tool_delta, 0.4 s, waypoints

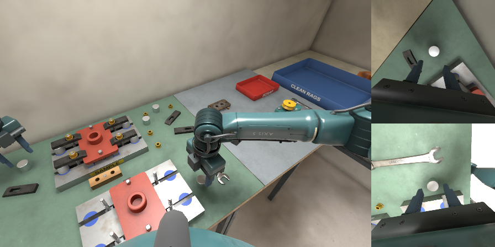R 50 488 289, 0 100 0, 53 0 -84, 50. L -523 466 341, 1 100 0, 41 0 91, 50. Base. Camera 1406, 0 69 72, 100 0 0

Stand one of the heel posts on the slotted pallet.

R500500500 L525497521500501506500 B500500500
